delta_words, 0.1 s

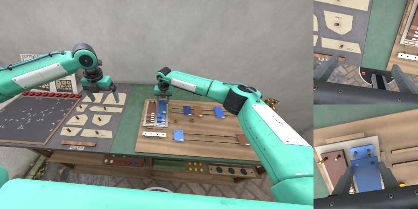R 43 547 548, 1 100 0, 100 -1 -7, 53. L -250 376 392, 0 100 0, 100 0 -7, 110. Base. Camera 1449, 0 72 69, 100 0 0

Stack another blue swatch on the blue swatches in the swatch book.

R away 1 close 11 L tipaway 0 B500500500
